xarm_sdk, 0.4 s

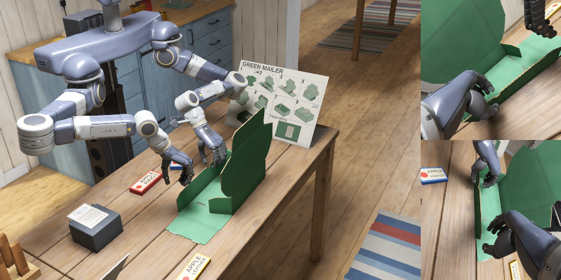R 395 -182 133, -6 -21 -98, 53 82 -21, 32, tips 15 24 125, 21 70 126, 4 71 126, -13 70 122, -27 72 109. L 393 21 83, 0 -5 -100, -100 10 0, 31, tips 15 -23 124, 21 -69 125, 4 -70 125, -13 -69 122, -27 -71 109. Base. Camera 1187 -1051 959, -51 70 -50, 82 56 -6
right.set_servo_cartesian([395.0, -181.6, 133.5, -168.0, 3.2, 147.7])
right.set_gripper_position(279)
right.move_thumb(15.1, 23.6, 124.6)
right.move_index(21.1, 69.8, 125.6)
right.move_middle(4.1, 70.5, 125.9)
right.move_ring(-12.7, 70.2, 121.6)
right.move_little(-27.2, 72.4, 108.7)
left.set_servo_cartesian([392.5, 20.8, 82.7, -179.9, -2.6, -95.6])
left.set_gripper_position(275)
left.move_thumb(15.0, -23.3, 123.8)
left.move_index(20.6, -68.9, 125.0)
left.move_middle(3.7, -69.6, 124.8)
left.move_ring(-13.0, -69.5, 121.9)
left.move_little(-27.3, -70.7, 109.1)
base.move(0.0, 0.0, 0.0)

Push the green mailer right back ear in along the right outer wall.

right.set_servo_cartesian([394.8, -181.4, 133.5, -167.9, 3.2, 147.7])
right.set_gripper_position(282)
right.move_thumb(15.3, 23.6, 124.7)
right.move_index(21.1, 69.9, 125.7)
right.move_middle(4.2, 70.5, 125.9)
right.move_ring(-12.4, 70.1, 121.5)
right.move_little(-27.2, 71.8, 108.9)
left.set_servo_cartesian([393.9, 20.7, 39.4, -179.9, -2.7, -95.6])
left.set_gripper_position(183)
left.move_thumb(15.0, -27.8, 123.9)
left.move_index(20.5, -62.3, 125.1)
left.move_middle(3.8, -63.0, 124.9)
left.move_ring(-13.0, -59.4, 121.9)
left.move_little(-27.4, -62.4, 109.1)
